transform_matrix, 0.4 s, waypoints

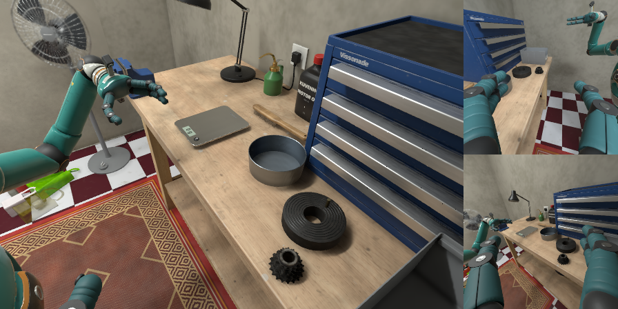R 352 -249 329, 71 70 -7, 69 -71 -11, 126, tips 0 -75 146, 12 74 147, -12 74 147. L 460 272 211, 24 -96 -14, -97 -23 -8, 109, tips 0 64 146, 12 -62 147, -12 -62 147. Camera 348 -318 530, 40 65 -64, 84 -54 -1
right matrix: 0.128 0.690 0.712 0.352 -0.032 -0.715 0.698 -0.249 0.991 -0.112 -0.070 0.329; gripper: 0.126; thumb: 0.000 -0.075 0.146; index: 0.012 0.074 0.147; middle: -0.012 0.074 0.147
left matrix: -0.042 -0.970 0.239 0.460 -0.151 -0.230 -0.961 0.272 0.988 -0.077 -0.137 0.211; gripper: 0.109; thumb: 0.000 0.064 0.146; index: 0.012 -0.062 0.147; middle: -0.012 -0.062 0.147

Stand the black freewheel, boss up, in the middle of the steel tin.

right matrix: 0.128 0.690 0.712 0.351 -0.032 -0.715 0.699 -0.249 0.991 -0.112 -0.070 0.329
left matrix: 0.159 -0.907 0.390 0.480 -0.251 -0.419 -0.873 0.197 0.955 0.041 -0.294 0.189; gripper: 0.083; thumb: 0.000 0.053 0.146; index: 0.012 -0.045 0.147; middle: -0.012 -0.045 0.147
